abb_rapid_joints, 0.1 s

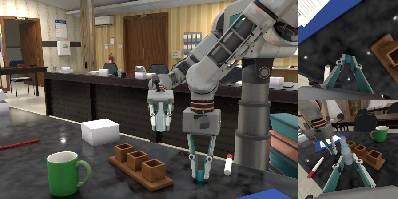R joints 49 -6 -73 65 -111 33 -45, 519 315 116, 13 90 -41, 99 -14 0, 31. L joints -61 120 17 105 -99 47 86, 432 502 26, 0 0 -100, 90 -43 0, 20. Torso joints 360. Camera 653 1243 374, -10 -98 -18, -99 10 -1
T_ROB_R: MoveAbsJ [49.1,-6.4,-73.1,65.4,-111.1,33.1,-45.0], vmax, fine, tool0;
T_ROB_R: g_MoveTo 30.7;
T_ROB_L: MoveAbsJ [-61.1,119.9,16.7,105.4,-99.1,47.5,86.5], vmax, fine, tool0;
T_ROB_L: g_MoveTo 20.5;
Set_torso [359.9];

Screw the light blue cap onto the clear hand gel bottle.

T_ROB_R: MoveAbsJ [49.1,-6.3,-73.1,65.5,-111.2,33.1,-44.9], vmax, fine, tool0;
T_ROB_R: g_MoveTo 20.9;
T_ROB_L: MoveAbsJ [-58.2,119.4,15.7,106.6,-99.1,49.2,86.2], vmax, fine, tool0;
T_ROB_L: g_MoveTo 0.4;
